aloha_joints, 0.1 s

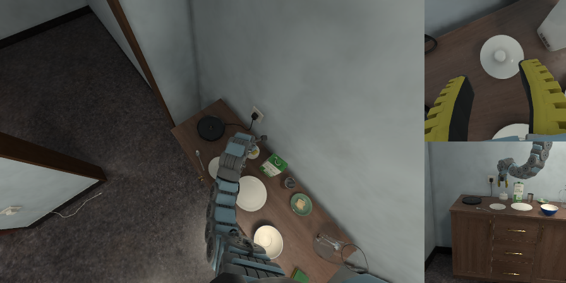R joints 48 1 -8 27 -35 -31 -140, 380 -396 161, -6 -42 -91, -99 13 0, 55. Torso joints 517. Base. Camera 265 -34 1040, 29 -22 -93, -60 -80 0
[0.837, 0.024, -0.141, 0.476, -0.604, -0.544, -2.442, 0.60, 0.517, 0.000, 0.000, 0.000]

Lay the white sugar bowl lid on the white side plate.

[0.847, 0.024, -0.139, 0.473, -0.597, -0.540, -2.443, 0.57, 0.517, 0.000, 0.000, 0.000]
